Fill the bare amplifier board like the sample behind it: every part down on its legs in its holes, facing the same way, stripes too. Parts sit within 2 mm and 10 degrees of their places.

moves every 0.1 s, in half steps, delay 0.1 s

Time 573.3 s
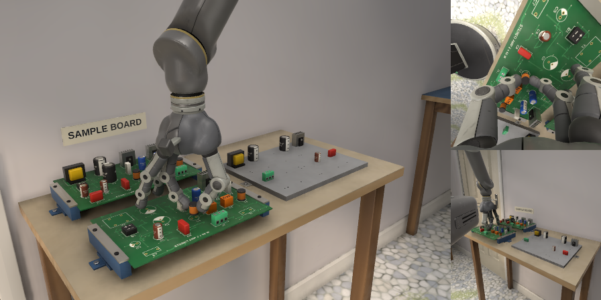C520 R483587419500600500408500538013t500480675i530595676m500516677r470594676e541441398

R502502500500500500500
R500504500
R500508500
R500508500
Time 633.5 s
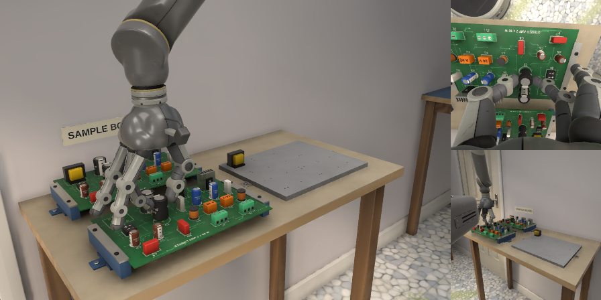C520 R467583417501600499420501440025t500474676i530595676m500522678r470606672e538447411

R500506500
R500508500
R500506500
hold
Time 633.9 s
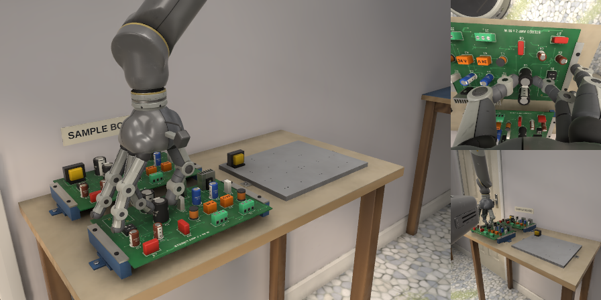C520 R467585417501600499420501440025t500474676i530595676m500522678r470606672e538447411

R500500500
hold
hold
R500502500t500504499m500494498r500501499
Rt500501500m500499500r500501500
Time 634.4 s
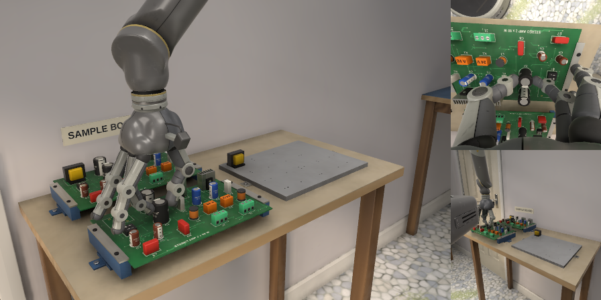C520 R467585417501600500420501440025t500474676i530595676m500522678r470606672e538448411

Rt500498500m500501500
Rt500497500m500503500r500501499
Rt500496500m500504500
Rt500492500i500508496m500509500r500505497
